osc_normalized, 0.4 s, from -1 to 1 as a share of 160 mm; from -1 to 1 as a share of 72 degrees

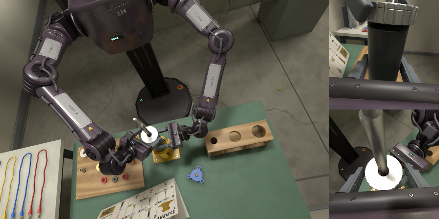R 549 -22 1021, -52 53 -67, 71 70 0, 82. L 548 -24 929, -10 -99 -10, -100 10 0, 60. Base. Camera 816 133 1745, -44 -8 -89, 25 95 -21

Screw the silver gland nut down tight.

[-0.018, -0.008, -0.008, -0.001, 0.001, -0.565, -0.08, -0.004, -0.007, 0.002, 0.000, 0.000, 0.000, 0.09, 0.000, 0.000, 0.000]
